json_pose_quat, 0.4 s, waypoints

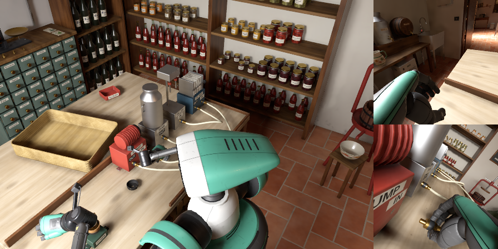R 551 -311 41, 19 -29 -94, 6 -95 30, 14, tips 14 30 125, 21 60 126, 3 58 127, -13 57 123, -28 52 109. L 509 302 220, 50 -22 -84, -60 -78 -15, 32, tips 15 -23 125, 21 -70 125, 4 -70 125, -12 -70 122, -27 -73 109. Base. Camera -273 563 1192, 47 -64 -61, -81 -59 0
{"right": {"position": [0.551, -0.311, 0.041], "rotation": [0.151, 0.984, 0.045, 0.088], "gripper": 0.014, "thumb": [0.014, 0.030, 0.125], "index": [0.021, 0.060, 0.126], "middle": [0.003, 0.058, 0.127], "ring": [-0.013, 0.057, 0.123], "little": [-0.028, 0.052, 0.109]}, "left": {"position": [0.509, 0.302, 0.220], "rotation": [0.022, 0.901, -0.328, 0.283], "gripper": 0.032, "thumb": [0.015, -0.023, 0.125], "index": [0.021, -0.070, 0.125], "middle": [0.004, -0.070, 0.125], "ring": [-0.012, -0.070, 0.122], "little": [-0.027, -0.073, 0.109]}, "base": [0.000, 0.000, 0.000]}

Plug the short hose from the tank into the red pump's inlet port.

{"right": {"position": [0.546, -0.289, 0.043], "rotation": [0.205, 0.977, -0.003, 0.063], "gripper": 0.000, "thumb": [0.018, 0.058, 0.115], "index": [0.020, 0.044, 0.120], "middle": [0.004, 0.048, 0.122], "ring": [-0.012, 0.050, 0.121], "little": [-0.027, 0.053, 0.109]}, "left": {"position": [0.508, 0.302, 0.219], "rotation": [0.023, 0.901, -0.328, 0.283], "middle": [0.004, -0.071, 0.125], "little": [-0.027, -0.072, 0.109]}}
